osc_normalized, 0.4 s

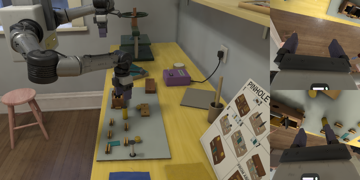R 493 -382 115, 0 0 -100, 53 -85 0, 57. L 395 -10 322, 0 0 -100, 0 -100 0, 94. Base. Camera 507 -1302 607, 4 89 -46, 100 -6 -3

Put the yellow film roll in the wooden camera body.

[0.036, -0.196, -0.087, -0.002, -0.007, 0.230, -0.20, 0.000, 0.000, 0.000, 0.000, 0.000, 0.000, -1.00, 0.000, 0.000, 0.000]
